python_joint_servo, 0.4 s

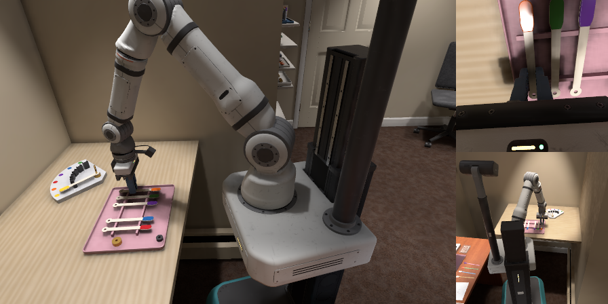R joints 32 37 118 0 25 159, 447 -246 29, -1 0 -100, 19 98 0, 11. Torso joints 484. Base. Camera 303 566 615, -20 -84 -51, -97 24 -2
arm.servo_j([0.567, 0.643, 2.064, -0.003, 0.442, 2.770])
arm.gripper.move(0.011)
torso.move(0.484)
base.move(0.000, 0.000, 0.000)

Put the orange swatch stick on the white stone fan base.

arm.servo_j([0.568, 0.565, 2.060, 0.002, 0.521, 2.719])
arm.gripper.move(0.000)
